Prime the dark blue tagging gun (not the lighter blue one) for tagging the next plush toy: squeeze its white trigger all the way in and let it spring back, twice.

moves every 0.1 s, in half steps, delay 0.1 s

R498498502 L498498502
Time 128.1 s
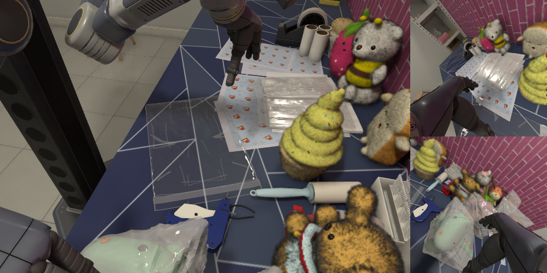C545 R464573270500600500598500478096t515488623i521606624m504606625r487607622l472604602e395581292 L521577373501600497451498413096t515512623i521394624m504394625r487393622l472396602e447565383

Lm500502500
Li498500500m500519499r500511501l500502501
R499498504 L499500504i496500500m500544485r500542494l502524507
Li495500500m502556462r502564467l506554496
Li496500500m502542456r503552447l507562468
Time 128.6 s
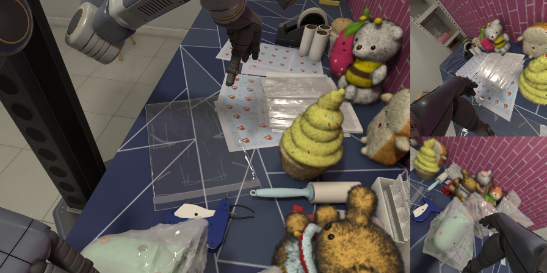C545 R464573270500600500598500478096t515488623i521606624m504606625r487607622l472604602e395581292 L521577373501600497452498413087t515512623i518394624m504426618r487421621l473410608e447565383

Lm502519468r502525453l504539454
hold
Lm500502493r500500493l500499483
Lt500499500i500503501m500500495r500499497l501500495
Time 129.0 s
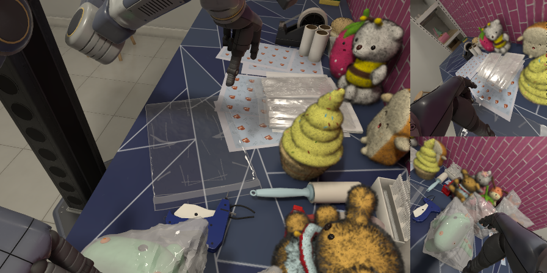C545 R464573270500600500598500478096t515488623i521606624m504606625r487607622l472604602e395581292 L521577373501600497452498413072t515512623i515395624m506456579r490460568l478461564e448565383

L492500497502504498500t500495501i500509501l501500497
L484500488504512499500e478498499
L475502478506522497500t500494501i500504501e466502499
L466504469511530495500t500486502i500510502m500500498r500500498l500500498
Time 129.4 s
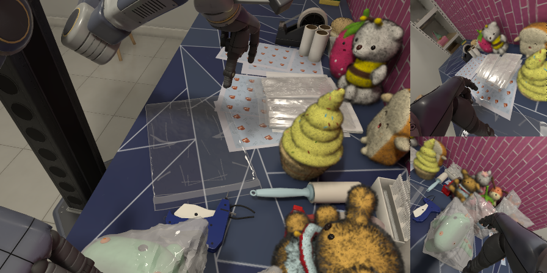C545 R464573270500600500598500478096t515488623i521606624m504606625r487607622l472604602e395581292 L519577370501600499446500416063t515508624i515403625m506456574r490460566l479461560e445565383

L464506467513534496500t500496500i500501500m501500500r500501500l500500499
L464506467513534496500
L464508469511534495500m500500501r500500501
L466508469511536495500
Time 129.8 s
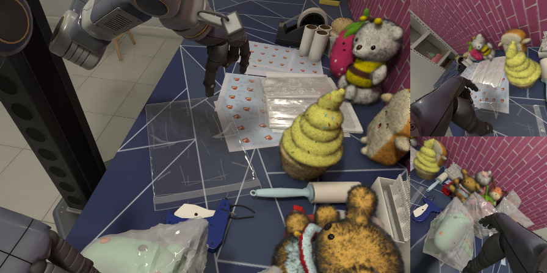C545 R464573270500600500598500478096t515488623i521606624m504606625r487607622l472604602e395581292 L511579363506600508427509432056t515502624i515405625m507456574r490460566l478461559e437569384

L468506469513536496500
L468508469513534496500
L468510469513534496500
L470510472513534496500e470516514
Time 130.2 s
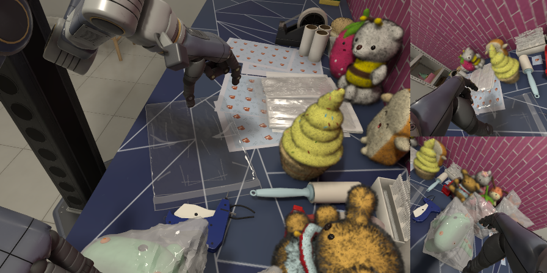C545 R464573270500600500598500478096t515488623i521606624m504606625r487607622l472604602e395581292 L505581356512598515412517455058t515503624i515404625m506456574r490460566l478461559e431574387

L471510474511534495500
L473510474511534495500
L473510476511534495500
L473510476513534496500
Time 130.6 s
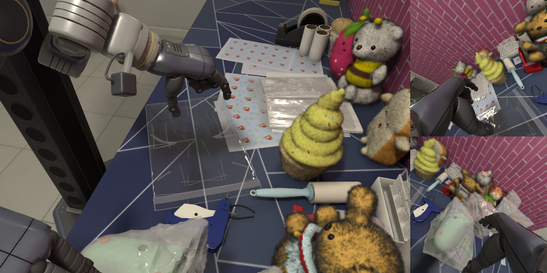C545 R464573270500600500598500478096t515488623i521606624m504606625r487607622l472604602e395581292 L499583350520596520405523481058t515503624i515404625m506456574r490460566l478461559e425578390

L475510476513534496500
L477512477511534495500e507532519
L479512477511534495500e523540521
L481514479513534496500e529538520
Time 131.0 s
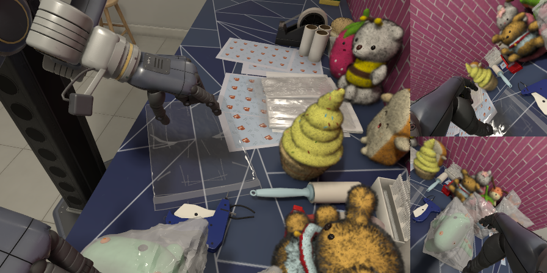C545 R464573270500600500598500478096t515488623i521606624m504606625r487607622l472604602e395581292 L495586344528593523404527509058t515503624i515404625m506456574r490460566l478461559e424584395

L480514481513534496500e529536520
L480514481511534495500e529534520
L482514481511534495500e524528519
L484514484513534496500e524524519
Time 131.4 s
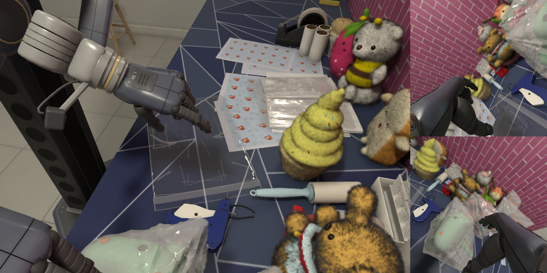C545 R464573270500600500598500478096t515488623i521606624m504606625r487607622l472604602e395581292 L491589339538590523411528536058t515503624i515404625m506456574r490460566l478461559e430592399

L484514484513534496500e522522519
L486516484510534497500
L486516484510534497500
L488516486513536496500
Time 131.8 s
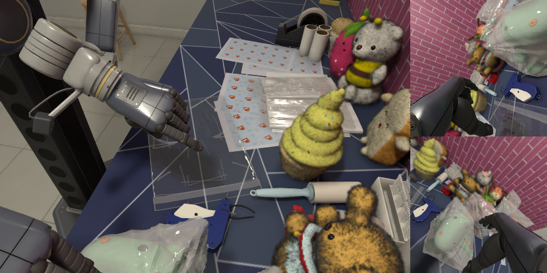C545 R464573270500600500598500478096t515488623i521606624m504606625r487607622l472604602e395581292 L488592335546586521424526560058t515503624i515404625m506456574r490460566l478461559e434597404

L490516486513536496500
L491516489511534495500
L491516489511534495500
L493518489511534495500
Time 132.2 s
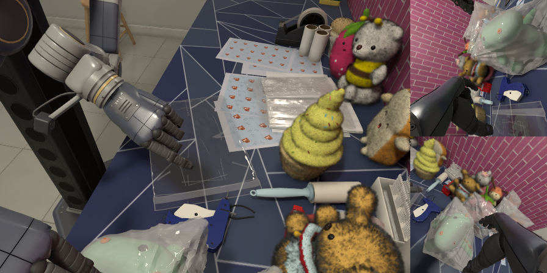C545 R464573270500600500598500478096t515488623i521606624m504606625r487607622l472604602e395581292 L487596331553583516444521580058t515503624i515404625m506456574r490460566l478461559e435601408

L493518489513534496500
L495518491513534496500
L497520494511534495500
L499520494511534495500
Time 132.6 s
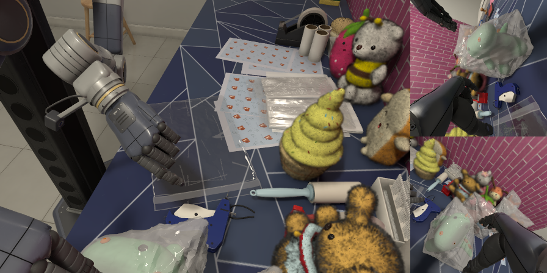C545 R464573270500600500598500478096t515488623i521606624m504606625r487607622l472604602e395581292 L486600328559580509467514593058t515503624i515404625m506456574r490460566l478461559e437604412

L499518494513534496500
L499518494513534496500
L501520496511532495500
L503516496508528497500
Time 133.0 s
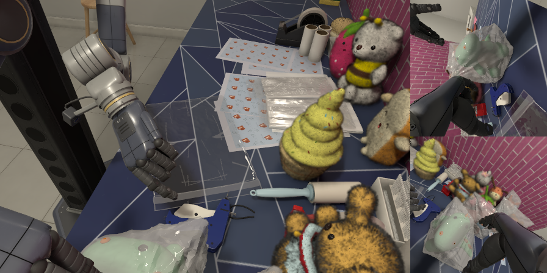C545 R464573270500600500598500478096t515488623i521606624m504606625r487607622l472604602e395581292 L486605326563577501493505600058t515503624i515404625m506456574r490460566l478461559e440606415

L502512498506522499500
L500510500506516499500e500502500
L500506500504510499500
hold
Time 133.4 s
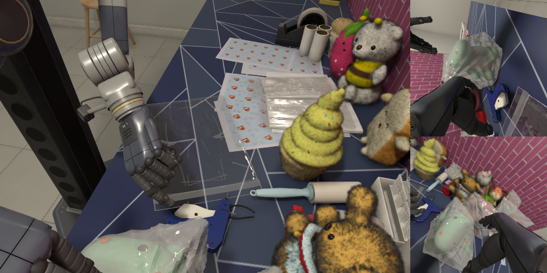C545 R464573270500600500598500478096t515488623i521606624m504606625r487607622l472604602e395581292 L487608325564577495508500600058t515503624i515404625m506456574r490460566l478461559e441608416

hold
L499498504
hold
L502502500
L509514491
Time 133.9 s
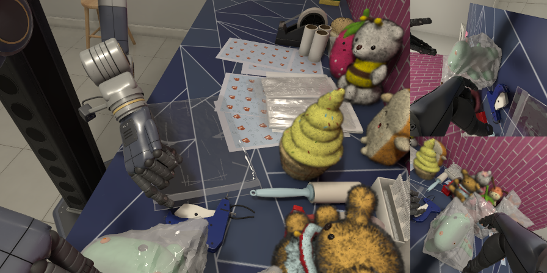C545 R464573270500600500598500478096t515488623i521606624m504606625r487607622l472604602e395581292 L487608325564577494509500600058t515503624i515404625m506456574r490460566l478461559e441608416

L516526484
L519540480
L519550480
L514556484
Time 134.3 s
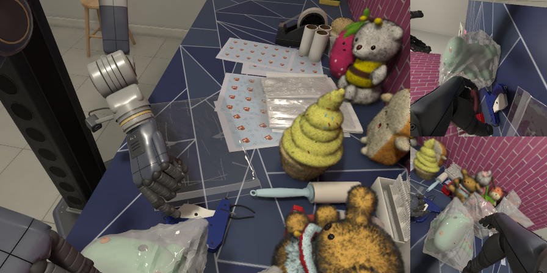C545 R464573270500600500598500478096t515488623i521606624m504606625r487607622l472604602e395581292 L490613322564577495509500600058t515503624i515404625m506456574r490460566l478461559e442607416

L510556489
L505548495
L502538498
L500526502
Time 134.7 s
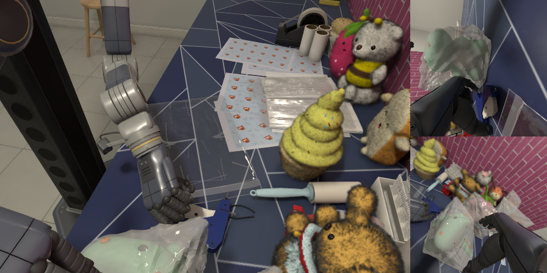C545 R464573270500600500598500478096t515488623i521606624m504606625r487607622l472604602e395581292 L493625319564577495509500600058t515503624i515404625m506456574r490460566l478461559e443608418

L500516502
L500506502
hold
hold
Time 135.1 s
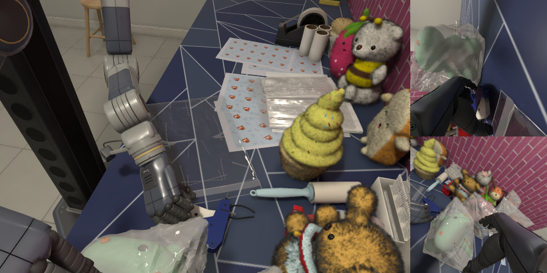C545 R464573270500600500598500478096t515488623i521606624m504606625r487607622l472604602e395581292 L493630319564577495509500600058t515503624i515404625m506456574r490460566l478461559e444609419

hold
hold
hold
L497496504
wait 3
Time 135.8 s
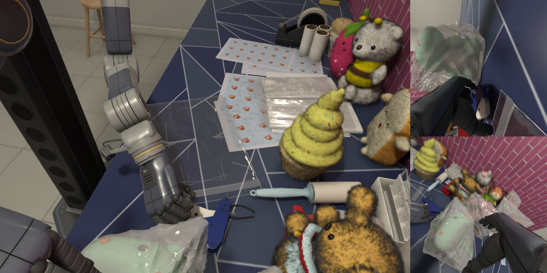C545 R464573270500600500598500478096t515488623i521606624m504606625r487607622l472604602e395581292 L493629319564577495509500600058t515503624i515404625m506456574r490460566l478461559e444609419

Lt500494500i500506500
hold
Lt500494500i500506500
Lt500494500i500506500
Lt500494500i500506500
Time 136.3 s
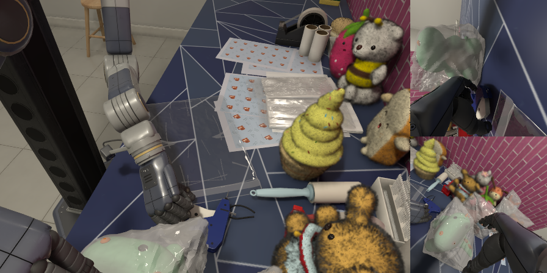C545 R464573270500600500598500478096t515488623i521606624m504606625r487607622l472604602e395581292 L493629319564577495509500600049t515497624i515411625m506456574r490460566l478461559e444609419

Lt500494500i500506500
Lt500495500i500501500
Lt500495500
Lt499500500i500501500
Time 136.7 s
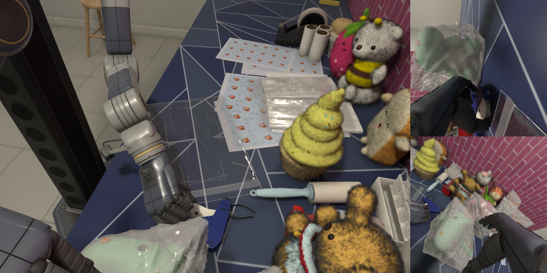C545 R464573270500600500598500478096t515488623i521606624m504606625r487607622l472604602e395581292 L493629319564577495509500600040t515491624i515415625m506456574r490460566l478461559e444609419

Lt500488499i500515499m500500499r500500499l501500499
Lt501476496i502528496m500500497r500500497l500500497
Lt503466493i503534493l501500497
Li503528493m500500497r500500497
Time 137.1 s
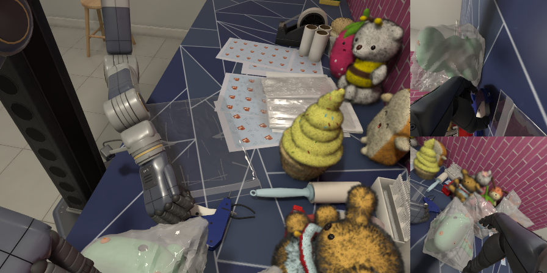C545 R464573270500600500598500478096t515488623i521606624m504606625r487607622l472604602e395581292 L493629319564577495509500600030t515484624i515424625m506456572r490460564l479460557e444609419

Lt502467491i503530491m500500497r500500497l501499498
Lt502467491m500500497l500500498
Li504530491m500500497r500500497l500500498
Lm500500497r500499497l500500498
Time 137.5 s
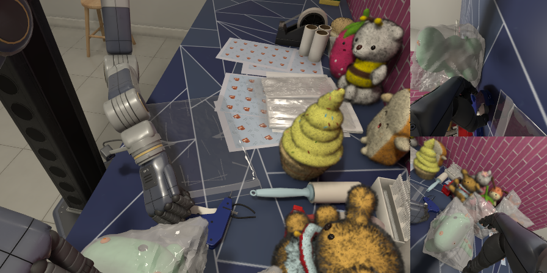C545 R464573270500600500598500478096t515488623i521606624m504606625r487607622l472604602e395581292 L493629319564577495509500600026t515482624i514425625m506456569r490460561l479460555e444609419

Lt502477494i504522495m500500498r500500498
Lt500493499i500507499m500500501r500500501l500500501
Lt500501500i498499500m500500502
Lt500502500i499498500
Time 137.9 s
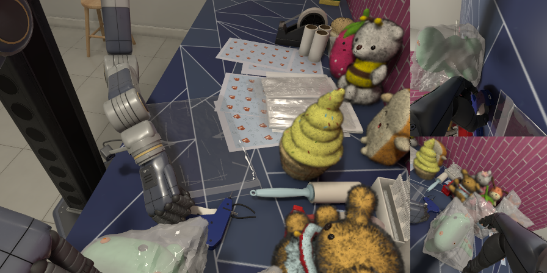C545 R464573270500600500598500478096t515488623i521606624m504606625r487607622l472604602e395581292 L493629319564577495509500600029t515483624i515424625m506456567r490460560l478460554e444609419

Lt500501500i499500500r500500501
Lt500500499i500501500m500500501
Lt500507500i501493500m500500503r500500502l500500502
Lt500507500i502492500m500500504
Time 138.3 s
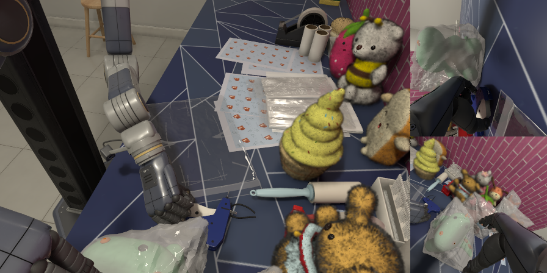C545 R464573270500600500598500478096t515488623i521606624m504606625r487607622l472604602e395581292 L493629319564577495509500600039t515491624i513417625m506456569r490460561l478460555e444609419

Li502492500m500500504r500500502l500500503
Lt500501500i501499500m500500503r500500502
Lt500499500r500500502
Lt500498500r500500502l501500501
Li500501500r500500502
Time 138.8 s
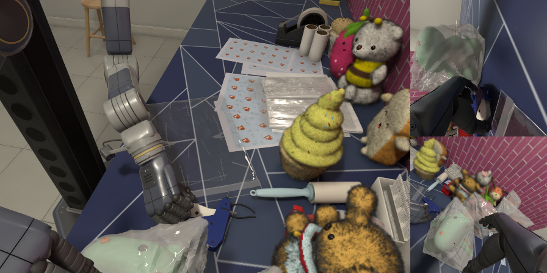C545 R464573270500600500598500478096t515488623i521606624m504606625r487607622l472604602e395581292 L493629319564577495509500600047t515495624i515411625m506456574r490460565l479460558e444609419

hold
Ll500501501
Lt500495500i500505500
hold
Li500505500
Lt500496500i500505500
Lt500501500i500505500
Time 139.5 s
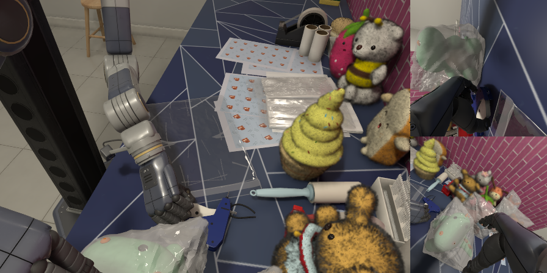C545 R464573270500600500598500478096t515488623i521606624m504606625r487607622l472604602e395581292 L493629319564577495509500600040t515491624i515416625m506456574r490460566l479461559e444609419

Lt500493500i500507500
Lt501480498i501519498m500500497r500499498l500499498
Lt502466494i503529494r500500497l501500497
Lt502467493i503531493m500500497l501499497
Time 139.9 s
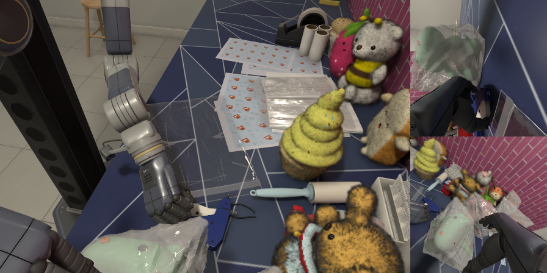C545 R464573270500600500598500478096t515488623i521606624m504606625r487607622l472604602e395581292 L493629319564577495509500600033t515487624i515421625m506456572r490460565l478461558e444609419

Lt502467491i504532491m500500497r500500497l501499497
Lt502468491i504532490m500500497r500500497
Lm500500497r500500497l500500498
Lm500500497r500500497l500500498
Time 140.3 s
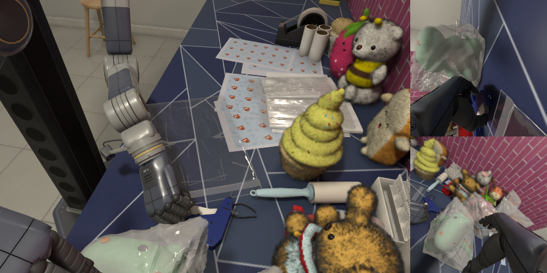C545 R464573270500600500598500478096t515488623i521606624m504606625r487607622l472604602e395581292 L493629319564577495509500600026t515482624i516425625m506456569r490460561l479460555e444609419

Lt502477494i502523494r500500498
Lt500493499i500507499m500500501r500500501l500500501
Lt500501500i500499500
Lt500502500i500498500
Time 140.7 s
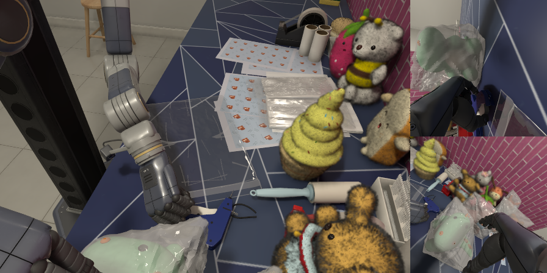C545 R464573270500600500598500478096t515488623i521606624m504606625r487607622l472604602e395581292 L493629319564577494509500600029t515483624i516424625m506456567r491460560l479460554e444609419

Lt500501500i500499500
Lt500500499i501500500m500500501
Lt500508500i500492500m500500503r500500502l500500502
Lt501512500i500487500m500500504r500499503l501501503
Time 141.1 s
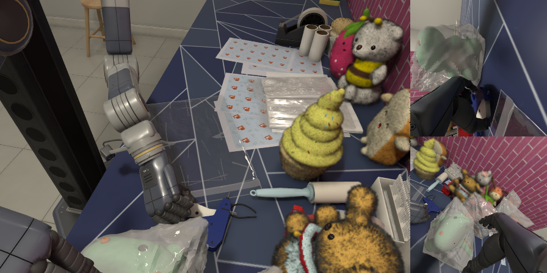C545 R464573270500600500598500478096t515488623i521606624m504606625r487607622l472604602e395581292 L493629319564577495509500600040t515491624i516417625m506456569r491460561l479460555e444609419

Li499486500m500500504r499499503
Lt500504500i499495500m500500503r500500502l500501502
L500496502t500499500i500502500r500500502l500500502
L498482502i500504500m500500501r500500502
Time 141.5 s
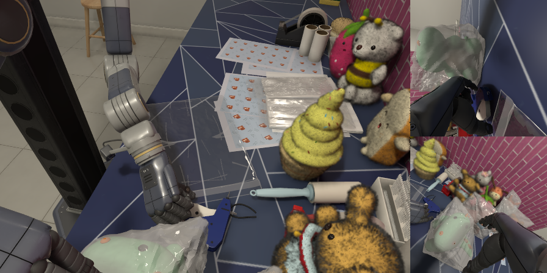C545 R464573270500600500598500478096t515488623i521606624m504606625r487607622l472604602e395581292 L493629319564577495509500600056t515501624i515404626m506456573r490460564l479461558e444609419

L497466504
L493450507
L490440513e492492487
L485430520e490492486
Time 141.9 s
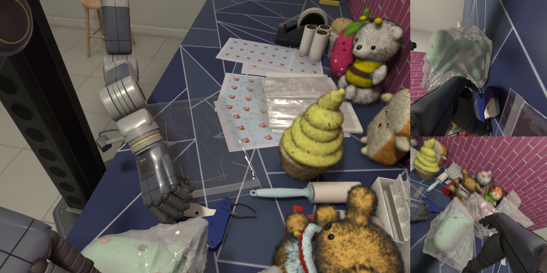C545 R464573270500600500598500478096t515488623i521606624m504606625r487607622l472604602e395581292 L492621320564577494509500600053t515500625i515407626m506456574r490460566l479461560e444608418

L478424525e491492489
L473424531e493492489
L473432533e491494491
L476446529
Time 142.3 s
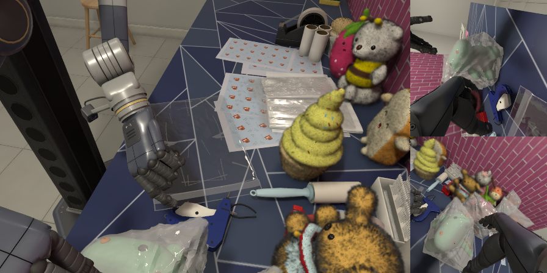C545 R464573270500600500598500478096t515488623i521606624m504606625r487607622l472604602e395581292 L487605325564577494509500600053t515500625i515407626m506456574r490460566l479461560e442607416

L481460524
L488478512
hold
L500500502
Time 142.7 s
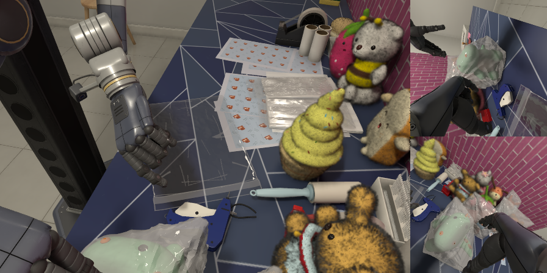C545 R464573270500600500598500478096t515488623i521606624m504606625r487607622l472604602e395581292 L484598329564577494509500600053t515500625i515407626m506456574r490460566l479461560e440606414

hold
hold
hold
hold
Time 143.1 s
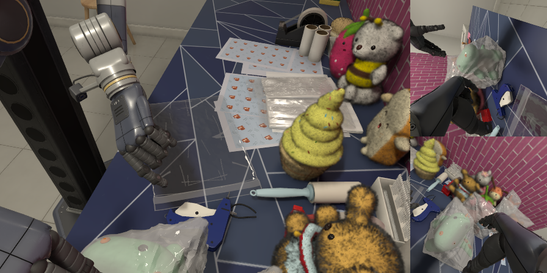C545 R464573270500600500598500478096t515488623i521606624m504606625r487607622l472604602e395581292 L484599329564577495509500600053t515500625i515407626m506456574r490460566l479461560e440606414

hold
hold
hold
hold
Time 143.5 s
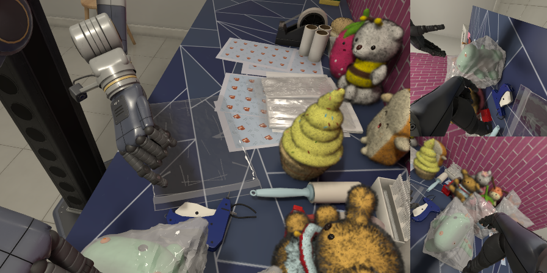C545 R464573270500600500598500478096t515488623i521606624m504606625r487607622l472604602e395581292 L484599329564577495509500600053t515500625i515407626m506456574r490460566l479461560e440606414

done
